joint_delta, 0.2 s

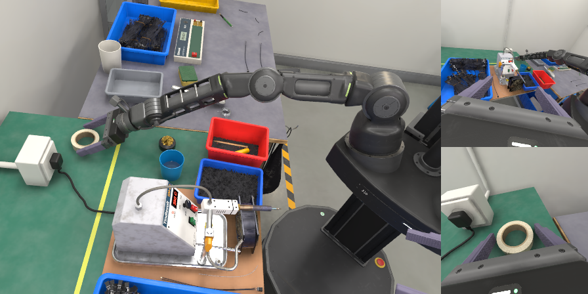R joints 58 76 21 33 126 -2 16, 624 -804 774, 65 -55 -53, -64 -76 0, 100. L joints -11 1 -22 132 61 58 52, 430 55 1083, 24 -89 -39, -96 -27 2, 110. Torso joints 562. Camera 897 -75 1618, -53 -39 -75, -71 69 15

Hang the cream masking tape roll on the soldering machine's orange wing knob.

R495497479504506510512460
